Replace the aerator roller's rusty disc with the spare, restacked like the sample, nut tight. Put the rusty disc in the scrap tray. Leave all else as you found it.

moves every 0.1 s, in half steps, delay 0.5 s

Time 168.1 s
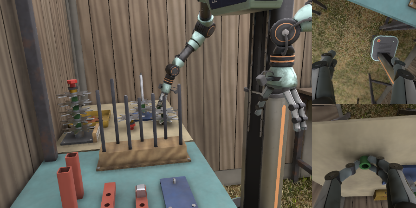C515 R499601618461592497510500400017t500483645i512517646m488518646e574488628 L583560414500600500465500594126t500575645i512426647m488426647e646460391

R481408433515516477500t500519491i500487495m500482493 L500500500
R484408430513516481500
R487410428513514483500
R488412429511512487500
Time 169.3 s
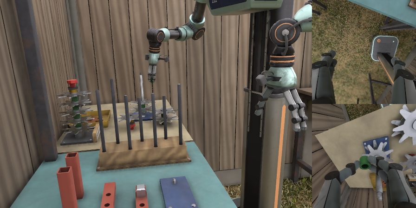C515 R491550584486597520486518403016t500483645i512516646m488518646e558490627 L583560414500600500465500594126t500575645i512426647m488426647e647460392

R471506514494502509500
R486506508t500516493i500489496m500484494
R497502502498500501500t500512495i500492497m500487495
hold
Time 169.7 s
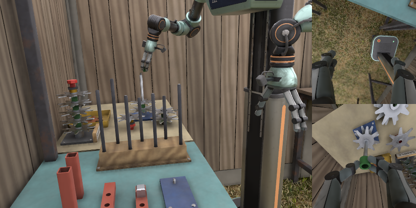C515 R482536577468594514477506403016t500483644i512516646m488518646e552486629 L583560414500600500465500594126t500575645i512426647m488426647e647460392

R503498500
Rt500513495
hold
R501502502
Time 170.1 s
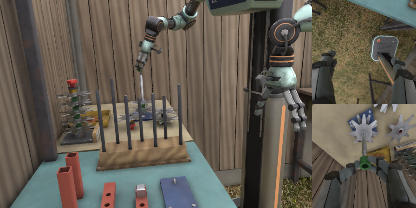C515 R477536579463592510475501403017t500483645i512516646m488518646e546475636 L583560415500600500465500594126t500575645i512426647m488426647e647460392

R501506502499500498500
R501510502
R501514502
R503514500
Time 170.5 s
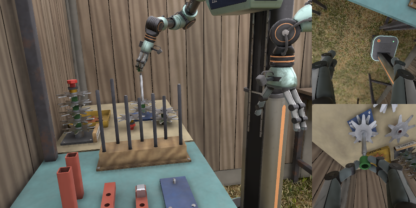C515 R477536579463592510475500403017t500483645i512516646m488518646e546473636 L583560414500600500465500594126t500575645i512426647m488426647e647460392

hold
hold
hold
R501516502
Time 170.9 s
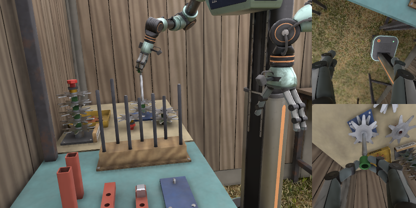C515 R477538579463593509475500403017t500483645i512516646m488518646e547475636 L583560414500600500465500594126t500575645i512426647m488426647e647460392

R501538502
R503564500
R501580502500500500500t500514494m500486495
R500588503t500516493i500490496m500484494
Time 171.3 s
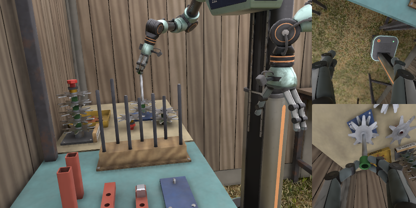C515 R477540579463593509475500403017t500483645i512516646m488518646e549478635 L583560414500600500465500594126t500575645i512426647m488426647e647460392

R498586501t500518492i500488496m500483493
R501580502t500519492i500487496m500482493
R501568502t500517493i500489496m500484494
R500554500t500515494i500491497m500485495
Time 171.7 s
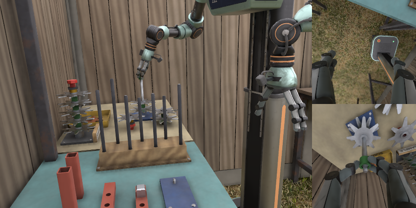C515 R477547579463593509475500403017t500483645i512517646m488518646e556488629 L583560414500600500465500594126t500575645i512426647m488426647e647460392

R500544500t500517493i500489496m500484494
R501532502t500515494i500490496m500485494
R501522502t500513495i500492497m500487495
R501510502
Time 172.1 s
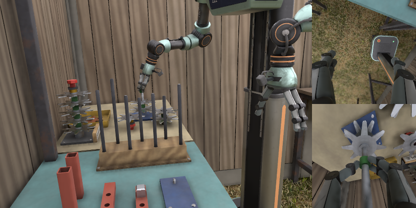C515 R477567579464593509475500403017t500483645i512516646m488518646e565501615 L583560414500600500465500594126t500575645i512426647m488426647e647460392

hold
hold
R501500502t500507498i500496499m500493498
R501500502500498500500t500500499i500499500m500499500
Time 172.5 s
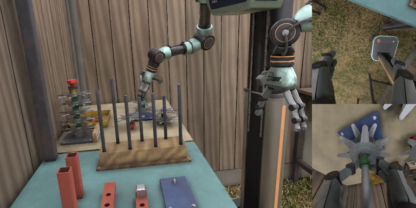C515 R477576579463593509475500403017t500483645i512516646m488518646e568505608 L583560414500600500465500594126t500575645i512426647m488426647e647460392

Rt500498500i500501500m500501500
R500498503500500500500t500497500i500503500m500503500
R500484503t500497500i500504500m500504500
R500472500t500492500i500509500m500508500
R508476494500496500500t500484500i500517500m500516500
R516486488501492502500t500477501i500523501m500522500
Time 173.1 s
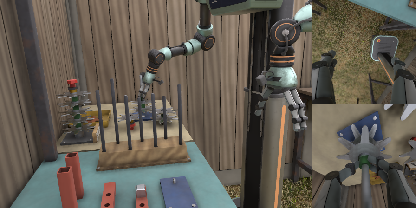C515 R477577579463593509476500403018t500482645i512517646m488518647e568505608 L583560414500600500465500594126t500575645i512426647m488426647e647460392

R525492480502488503500t500473501i500527501m500526500
R530494470504484505500t500474500i500528500m500528500
R537496463504478505500t500475499i500524499m500524499
R541498458505476504500t500485499i500516499
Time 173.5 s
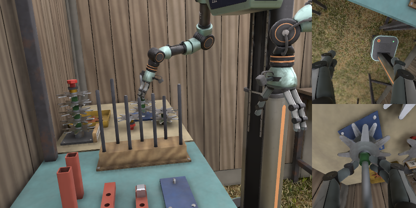C515 R477575579463593509476500403027t500478645i512521646m488523647e568504609 L583560414500600500465500594126t500575645i512426647m488426647e647460392

R539500455506474505500t500491499
R537502453504470505500t500497500m500503500
R535504452501468504500
R533506454500468503500
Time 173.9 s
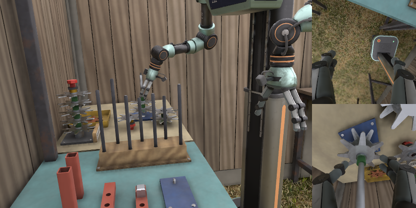C515 R481572575461592507484501401082t500450646i512549648m488549647e573505608 L583560414500600500465500594126t500575645i512426647m488426647e647460392

R530510453496468501500
R530512453494468499500
R530514456493472500500
R531514458492474499500
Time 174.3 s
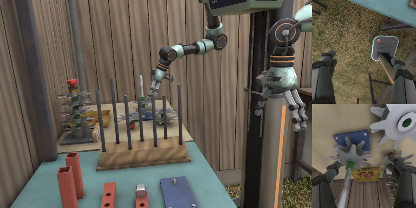C515 R489573565457590503503504400113t500435645i512565647m488565646e585507599 L583560414500600500465500594126t500575645i512426647m488426647e647460392

R531514460492478499500
R527516466494482499500
R523518474496488498500
R517514480497492500500
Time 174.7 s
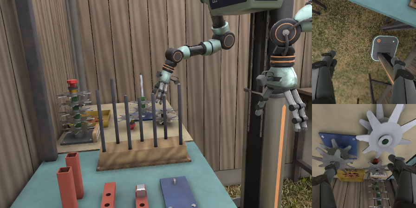C515 R496574554457590491527503404114t500434646i512565647m488565647e592506592 L583560414500600500465500594126t500575645i512426647m488426647e647460392

R513512488
R509510491498496501500
hold
hold
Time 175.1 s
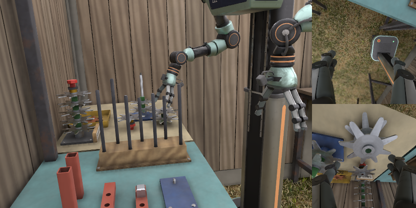C515 R503578546459589479542498409114t500434646i512565647m488565647e597506587 L583560414500600500465500594126t500575645i512426647m488426647e647460392

hold
hold
hold
R501512502
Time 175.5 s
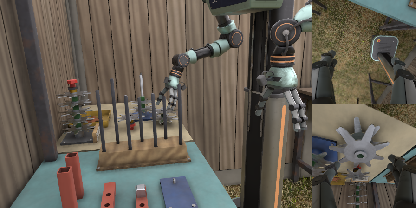C515 R505581542460589477546497411114t500434646i512565647m488565647e599506583 L583560414500600500465500594126t500575645i512426647m488426647e647460392

R500524500
R500530500
R498532501
R498528501
R498520501
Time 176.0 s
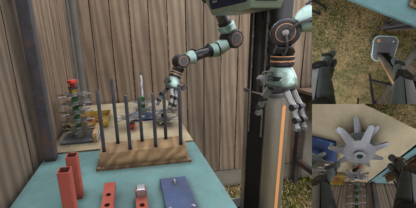C515 R505581542460589476546497411114t500434646i512565647m488565647e599506583 L583560414500600500465500594126t500575645i512426647m488426647e647460392

hold
R501502502
hold
hold
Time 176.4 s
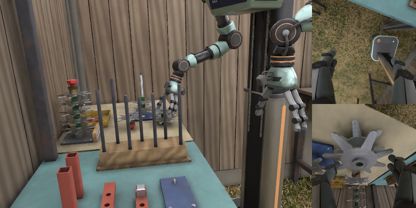C515 R505587542460589476546497411114t500434646i512565647m488565647e598507582 L583560414500600500465500594126t500575645i512426647m488426647e647460392

hold
Rt500505500i500496500m500496500
Rt500513500i500488500m500488500
hold
Rt500509500i500489500m500488500
Rt500505500i500488500m500503500
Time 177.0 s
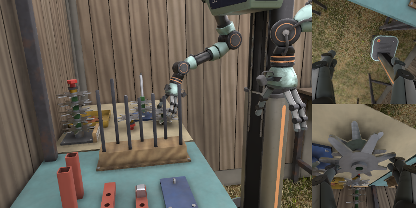C515 R505589542460589476546497411114t500434646i512565647m488565647e597507582 L583560414500600500465500594126t500575645i512426647m488426647e647460392

Rt500495500i500499500m500498500
Rt500503502i500496501m500493501
Rt500510502i500491501m500486501
Rt500515502i500488501m500485501
Rt500517500i500485499m500482500
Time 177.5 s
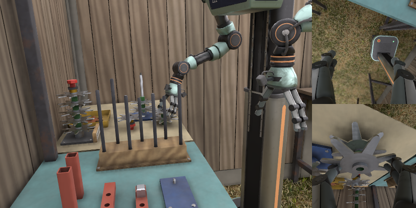C515 R505589542460589476546497411094t500444645i512555647m488556647e597507582 L583560414500600500465500594126t500575645i512426647m488426647e647460392

Rt500517499
hold
Ri500490500
R500500503499500498500
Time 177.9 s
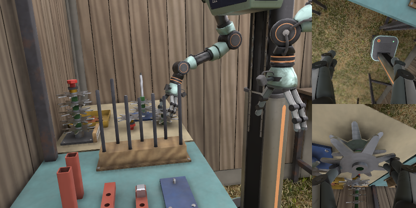C515 R505589542460589476546497411092t500443646i512550647m488554647e597507582 L583560414500600500465500594126t500575645i512426647m488426647e647460392

R500496503502500496500
R500490503504500492500
R498486501504500492500
R497484500504500492500
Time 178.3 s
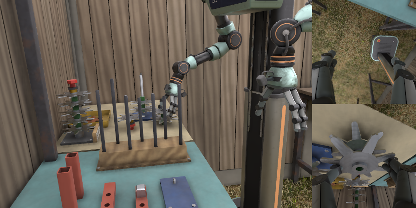C515 R505589542460589476546497411087t500445646i512546647m488552647e597507582 L583560414500600500465500594126t500575645i512426647m488426647e647460392

hold
R501492502
hold
hold
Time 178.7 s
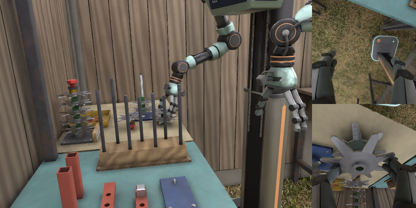C515 R506589542463590478546497411087t500445646i512546647m488552647e596508582 L583560414500600500465500594126t500575645i512426647m488426647e647460392

R497484502502502499500t500520500i500487499m500481499
R494470505502506499500t500528499i500482499m500476499
R488452507500512497500t500529498i500481498m500475498
R487440512501516494500
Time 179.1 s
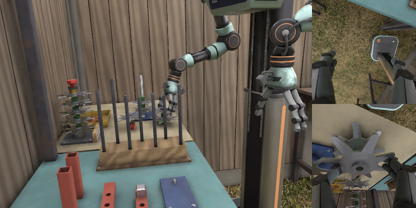C515 R505587542467592479546497411087t500445646i512546647m488552647e595508581 L583560414500600500465500594126t500575645i512426647m488426647e647460392

R479418515504520492500
R474408519506524491500
R470398520505530489500
R469398522507534490500
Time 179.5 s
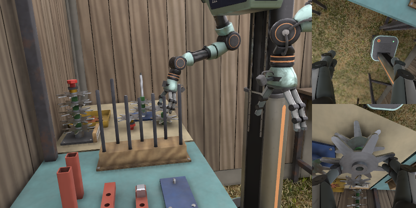C515 R505584542467592480544497410086t500445646i512546647m488551646e595508581 L583560414500600500465500594126t500575645i512426647m488426647e647460392

R467396526507536492500
R465400533506540498500
R458414548504542505500
R450428561500542510500
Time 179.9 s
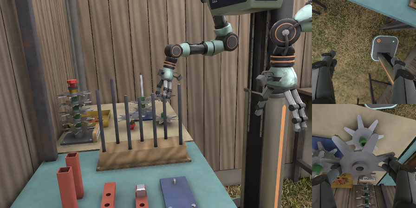C515 R501569545470594487531497405085t500446646i512545647m488551646e592509582 L583560414500600500465500594126t500575645i512426647m488426647e647460392

R449454569498534511500
R453478571498526511500
R456494569497520510500
R461502563498516507500
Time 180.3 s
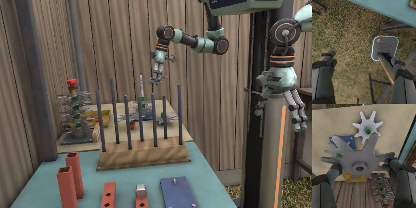C515 R495550549473596497509499400085t500446646i512545647m488551646e579513584 L583560414500600500465500594126t500575645i512426647m488426647e647460392

R469506552499512506500
R477506536
R488504521501502502500
R496500508500502500500
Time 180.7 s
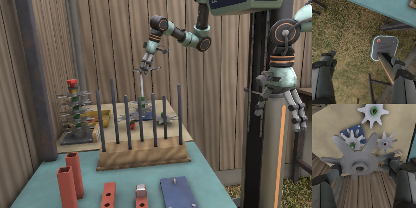C515 R483538564466594506479499402085t500446646i512545647m488551646e561504610 L583560414500600500465500594126t500575645i512426647m488426647e647460392

hold
R503496500
hold
R504498502
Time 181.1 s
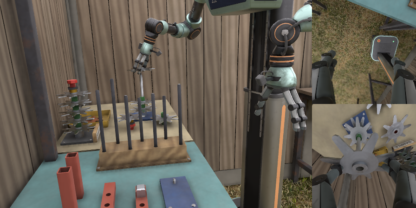C515 R476539575463593508471497404085t500446646i512545647m488551646e552487628 L583560415500600500465500594126t500575645i512426647m488426647e647460392

R504502502500500503500
R505508504
R506512501
R504512499
hold
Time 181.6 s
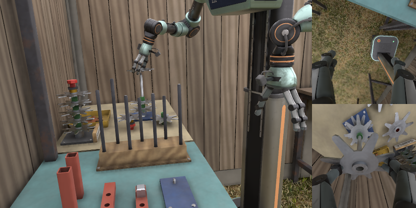C515 R475540576463593508470497405085t500446646i512545647m488551646e551486629 L583560414500600500465500594126t500575645i512426647m488426647e647460392

hold
hold
R501518502
R501542502
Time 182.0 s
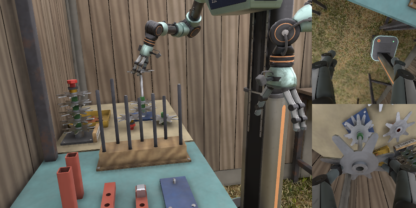C515 R475542577462592508470496405085t500446646i512545647m488551646e553486629 L583560414500600500465500594126t500575645i512426647m488426647e647460392

R503566500
R503584500
R503586500
R503576500
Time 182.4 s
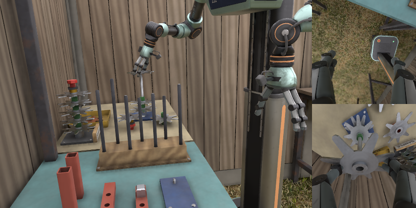C515 R475543577462592508470496405085t500446646i512545647m488551646e554488628 L583560414500600500465500594126t500575645i512426647m488426647e647460392

R503564500
R503550500
R503536500
R503524500
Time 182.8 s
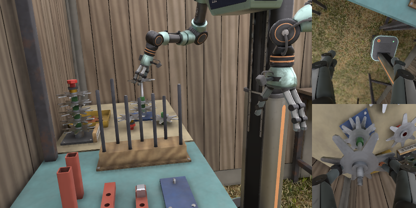C515 R475557577462592508470496405085t500446645i512545647m488551646e562498618 L583560414500600500465500594126t500575645i512426647m488426647e647460392

R503512500
hold
hold
R501500502t500514501i500491500m500488501
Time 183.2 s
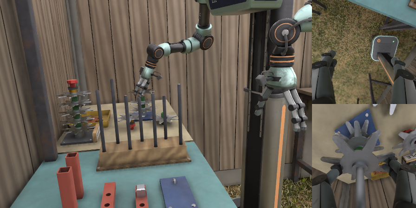C515 R475570577462592508470496405085t500446645i512545647m488551646e567505609 L583560414500600500465500594126t500575645i512426647m488426647e647460392

R501500502500498500500t500499500i500499500m500500501
Rt500498500i500501500m500501500
R501500502500500500500t500498500i500502500m500502500
Rt500497500i500503500m500503500
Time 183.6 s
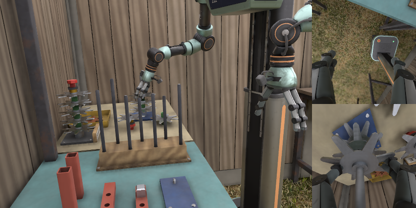C515 R475575577462592508470496405085t500446645i512545647m488551646e568506607 L583560414500600500465500594126t500575645i512426647m488426647e647460392

Rt500494500i500511500m500507500
Rt500488500i500520499m500515500
R501498502t500487499i500522498m500515499
Rt500494500i500512499m500507500
R501496502t500501500i500502500m500499500
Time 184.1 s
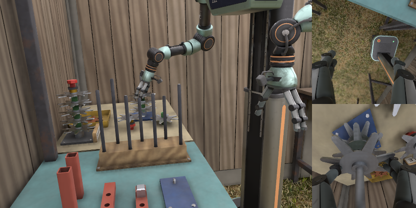C515 R475575577462592508471496404091t500443645i512548647m488554646e567506607 L583560414500600500465500594126t500575645i512426647m488426647e647460392

R501482502i500496501m500496501
R500466500
R500456500t500501500
R501454502
